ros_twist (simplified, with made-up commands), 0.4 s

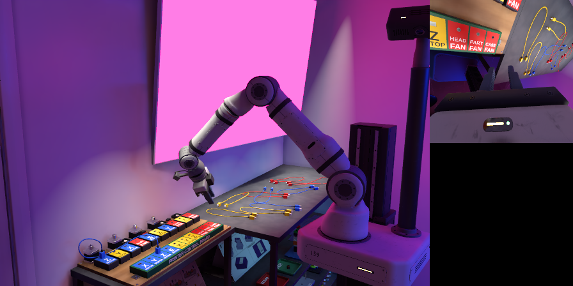R 110 -528 164, -56 0 -83, -71 -52 48, 28. Base. Camera 1233 469 654, -74 -65 -18, -66 75 0

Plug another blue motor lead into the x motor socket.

twist: {linear: {x: -0.238, y: 0.034, z: 0.000}, angular: {x: 0.45, y: 0.18, z: -0.11}}
gripper: {position: 0.028}
cmd_vel: {linear: {x: 0.000, y: 0.000}, angular: {z: 0.000}}
